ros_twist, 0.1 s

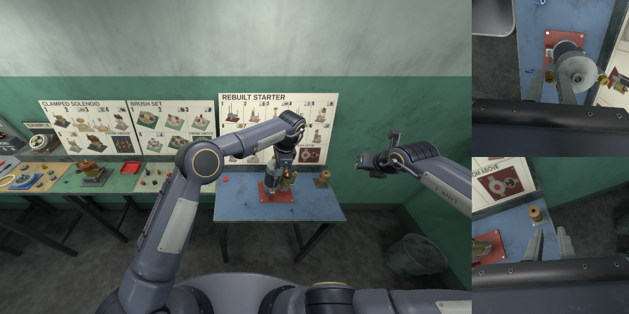R 484 -476 261, 56 -15 -82, -26 -97 0, 21. L 506 -169 219, 0 1 -100, 100 -1 0, 21. Base. Head 0 45. Camera 54 -2 748, 71 0 -71, 0 -100 0

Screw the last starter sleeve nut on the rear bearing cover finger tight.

right_twist: {linear: {x: 0.000, y: 0.000, z: 0.000}, angular: {x: 0.00, y: 0.00, z: 0.00}}
right_gripper: {position: 0.021}
left_twist: {linear: {x: 0.000, y: 0.000, z: 0.000}, angular: {x: 0.00, y: 0.00, z: 0.00}}
left_gripper: {position: 0.000}
cmd_vel: {linear: {x: 0.000, y: 0.000}, angular: {z: 0.00}}
head: {pan: 0.00, tilt: 0.00}
